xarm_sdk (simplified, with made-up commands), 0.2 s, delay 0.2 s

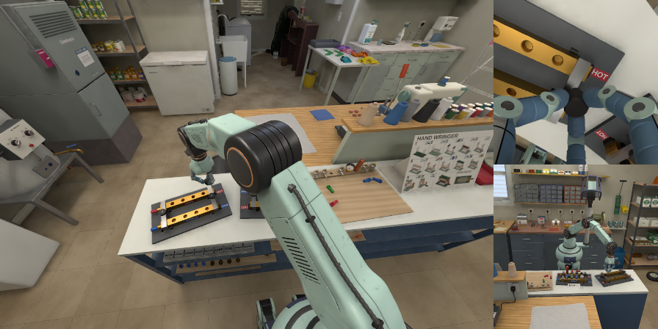R 514 332 133, 0 -1 -100, 22 -98 1, 16, tips 0 -16 145, 14 8 146, -14 9 146. Base. Head -6 47. Camera 51 202 715, 68 -7 -73, -11 -99 0
arm.set_servo_cartesian([514.0, 331.9, 132.5, 179.7, 0.2, 12.5])
arm.set_gripper_position(97)
arm.move_thumb(0.0, -15.8, 144.9)
arm.move_index(13.8, 8.1, 145.9)
arm.move_middle(-14.1, 8.7, 145.9)
base.move(0.0, 0.0, 0.0)
head.move(-6.1, 47.0)

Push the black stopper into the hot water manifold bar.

arm.set_servo_cartesian([510.4, 363.8, 81.7, 180.1, 0.0, 16.1])
arm.set_gripper_position(158)
arm.move_thumb(0.0, 12.9, 125.2)
arm.move_index(-21.6, -12.5, 113.6)
arm.move_middle(21.7, -13.0, 112.5)
base.move(-0.1, 0.1, 0.0)
head.move(-6.2, 47.0)
